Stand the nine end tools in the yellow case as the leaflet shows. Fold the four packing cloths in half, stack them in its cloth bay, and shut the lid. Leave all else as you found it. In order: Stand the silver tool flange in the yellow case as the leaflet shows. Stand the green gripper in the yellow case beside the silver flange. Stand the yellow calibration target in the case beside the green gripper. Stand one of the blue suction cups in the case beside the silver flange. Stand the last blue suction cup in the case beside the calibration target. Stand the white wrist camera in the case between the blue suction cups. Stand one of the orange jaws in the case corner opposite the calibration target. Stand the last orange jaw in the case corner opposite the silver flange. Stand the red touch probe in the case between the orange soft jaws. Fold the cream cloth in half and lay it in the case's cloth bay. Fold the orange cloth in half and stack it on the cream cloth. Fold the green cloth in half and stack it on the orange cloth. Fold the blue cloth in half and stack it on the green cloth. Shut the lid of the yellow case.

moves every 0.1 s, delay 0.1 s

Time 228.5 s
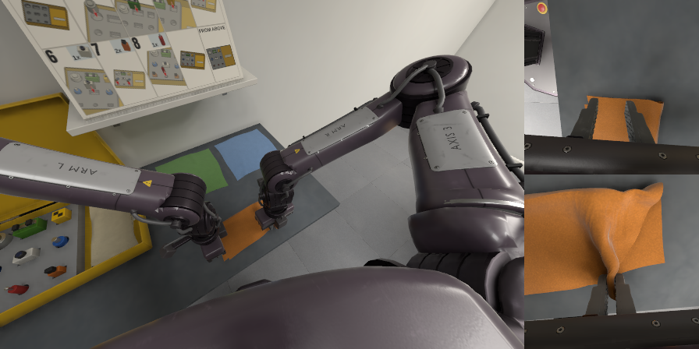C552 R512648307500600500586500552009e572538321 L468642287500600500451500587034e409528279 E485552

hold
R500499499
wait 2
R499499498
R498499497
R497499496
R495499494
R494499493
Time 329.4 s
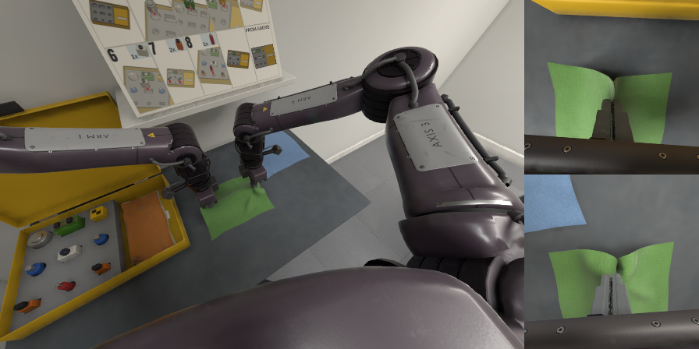C552 R495639343500600500548500412002e558536322 L458639322500600500451500587002e407534280 E485552

R500499499
hold
hold
R500497499500499500500 L500497499
R500495499 L500494499e501495499
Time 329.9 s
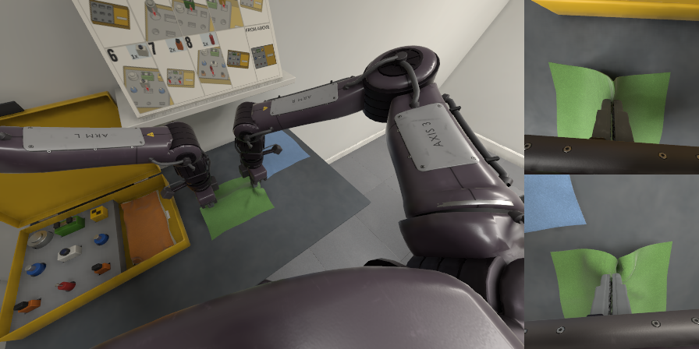C552 R495638343500600500548500412002e558535322 L458638322500600500451500587002e407534280 E485552

R501491498 L500491498e502494499
R501489498 L501489498e500494498
R501487498 L501486498
R502486497 L501486497
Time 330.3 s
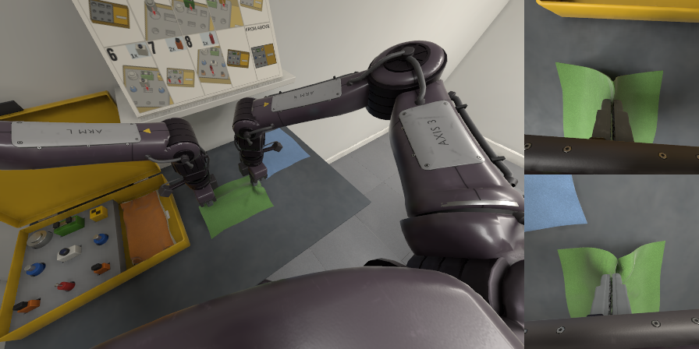C552 R495635343500600500549500413002e559533322 L458635322500600500452500587002e407531279 E485552

R502484497 L502485497
R502484497 L502485496
R502485496 L502485496
R502485496 L502485496
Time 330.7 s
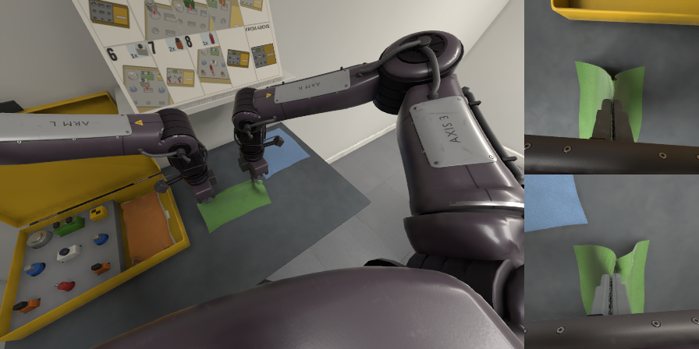C552 R496628342500600500549500413002e561530321 L458628321500600500451500587002e407528277 E485552

R502486495e502491497 L502485495
R503486495 L502486495
R503486494 L503486494
R503487493500499500500 L504487492500499500500
